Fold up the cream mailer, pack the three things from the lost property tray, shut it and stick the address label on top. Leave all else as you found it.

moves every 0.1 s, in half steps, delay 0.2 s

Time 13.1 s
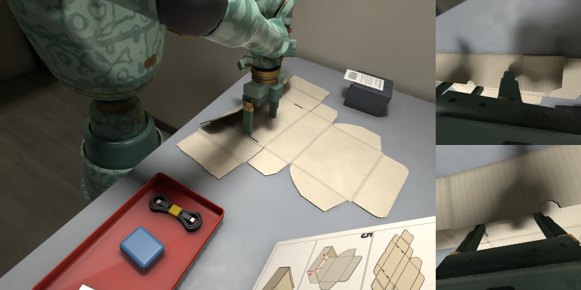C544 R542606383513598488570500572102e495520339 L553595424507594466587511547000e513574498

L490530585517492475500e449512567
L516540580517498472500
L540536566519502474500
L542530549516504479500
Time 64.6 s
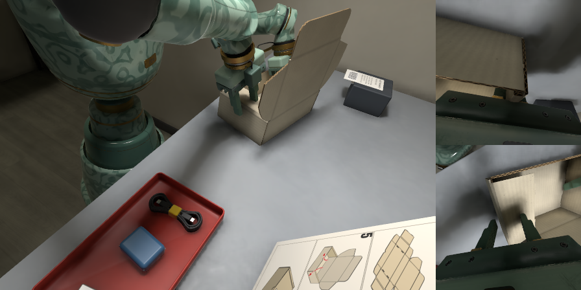C544 R529590380529595508569474568048e481512318 L569603418531590468573499568009e511577490

R501524499476504503500
R500526497477504501500
R498524496477504501488
R498524496479504497500
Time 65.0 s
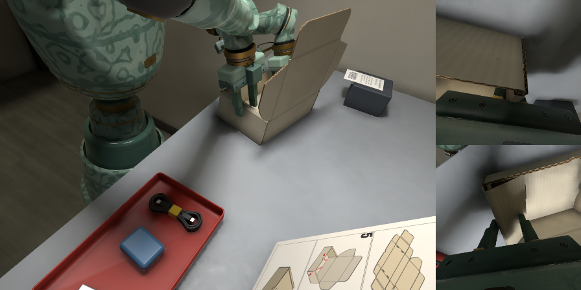C544 R529594380527596490571488569043e489510327 L569603418531590468573499568009e511577490

R503526500481502494500
R501526499480502492500
R500524497480504492492
R498516496483502492500
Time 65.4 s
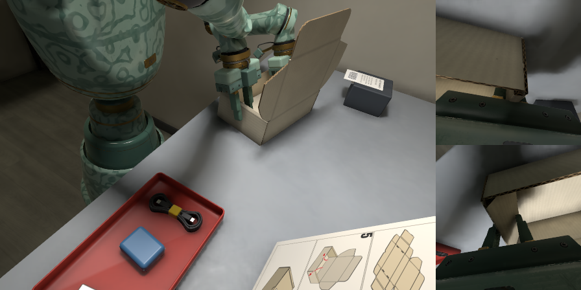C544 R528598380529592474573497569031e494510337 L569603418530590468573499568009e511577490

R500512494490500493490
R497506492496500496500
R498500493499502499492
R498496493
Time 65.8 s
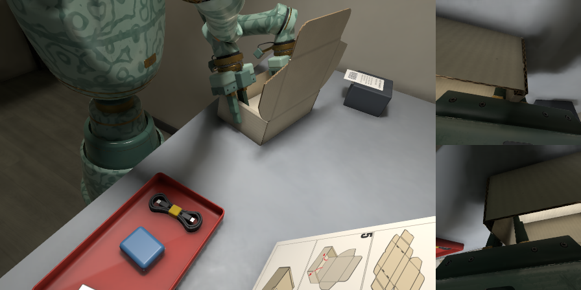C544 R527600379534587464573500568019e496510341 L569603418530590468573499568009e511577490

R498494493
R498502493
R498512493
R500518494
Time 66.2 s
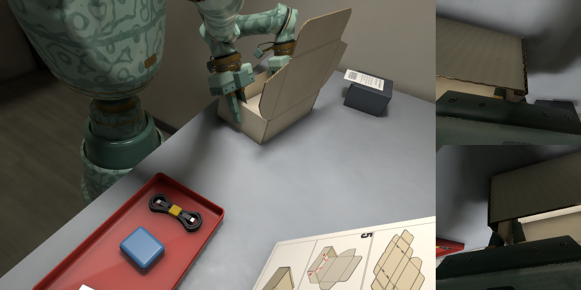C544 R527599378535586464573499568015e496509341 L569603418530590467574500568009e511577490

R500520494
hold
hold
hold
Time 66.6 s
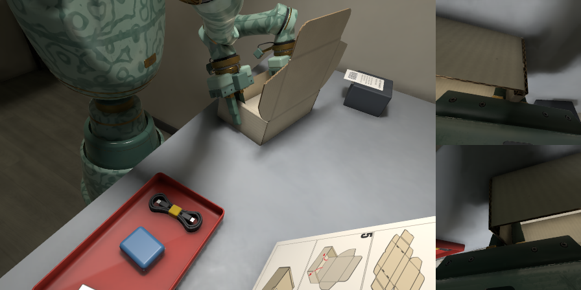C544 R527601378535586463573499568013e496511341 L569603418530590468573499568009e511577490

hold
hold
hold
hold
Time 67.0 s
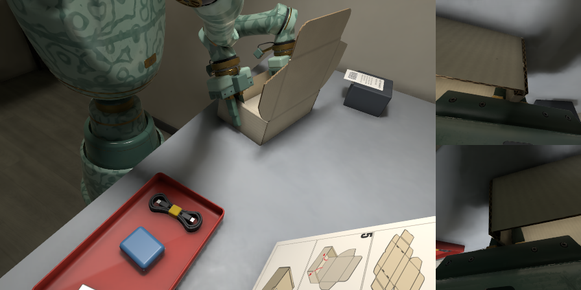C544 R527602378535586463574499568012e496511341 L569603418530590468573499568009e511577490

R500510497
R500514497
R500520497
R501522496
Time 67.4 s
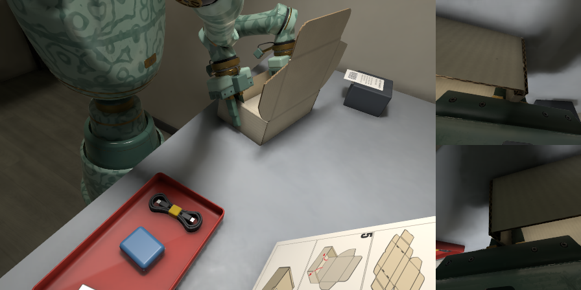C544 R527602378535586463574499568012e496511341 L569603418530590468573499568009e511577490

R501522496499500501495
hold
R504522496
R504524496
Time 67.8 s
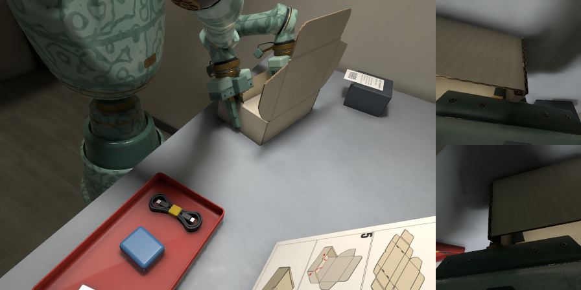C544 R526603378533587464574499567010e496512341 L569603418530590468574499568009e511577490

R504526496
R504526496496500499497
hold
R504526496497500497500
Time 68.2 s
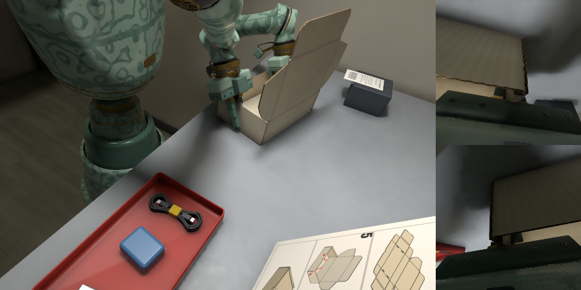C544 R526603378533587464574500567010e496512341 L569603418530590468573499568009e511577490

R504526496497500497497
hold
R504526496496500499497
R504526496496500499497
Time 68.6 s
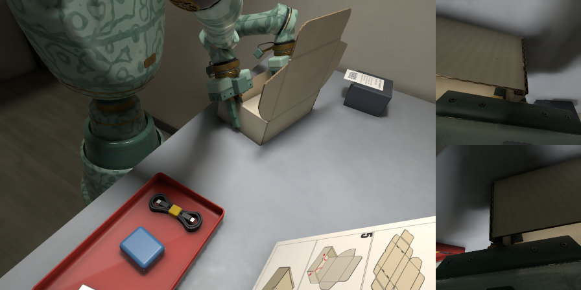C544 R526603378533587464574500568009e496512341 L569603418530590468573499568009e511577490

R504528496497500497497
R501528493497500497497
R500526492
hold
R500528492496500499497
R500528492496500499497
